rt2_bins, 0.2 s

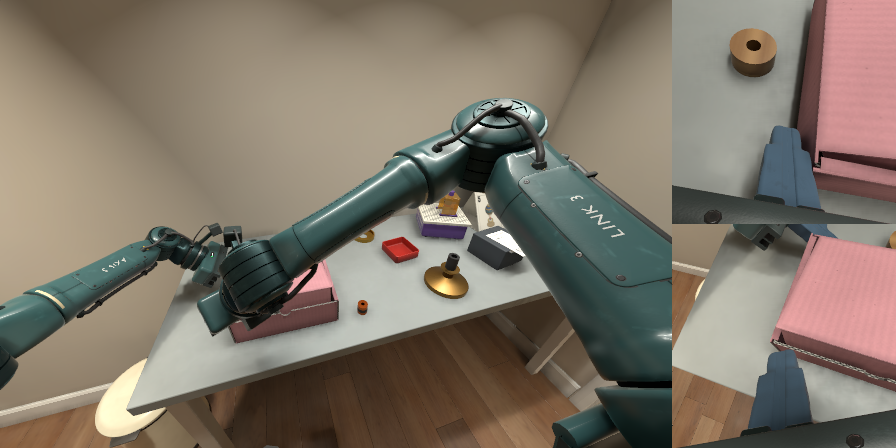R 417 83 142, 52 32 -79, 51 -86 -1, 0. L 609 104 40, 0 -74 -67, -100 0 -1, 0. Base. Head -14 31. Camera 116 -22 479, 83 -21 -52, -25 -97 0

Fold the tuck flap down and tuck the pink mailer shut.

0 144 118 127 128 128 128 255 128 128 128 128 128 128 255 128 128 128 128 128
